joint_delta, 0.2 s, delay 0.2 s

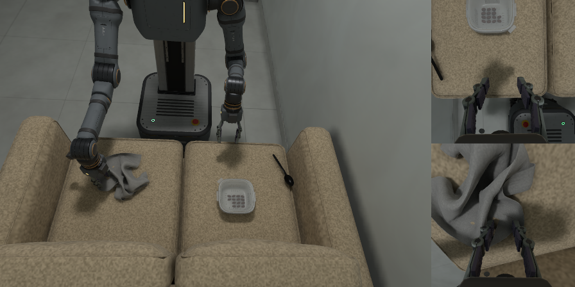R joints 35 3 60 3 -95 -70, 590 -242 28, 0 0 -100, 93 -37 0, 38. L joints -7 14 128 12 -98 9, 443 245 120, 37 0 -93, 0 -100 0, 58. Torso joints 399. Camera 1029 100 1033, -52 9 -85, 2 100 9

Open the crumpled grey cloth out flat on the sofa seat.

R502501491500506500480 L501494499495500496500
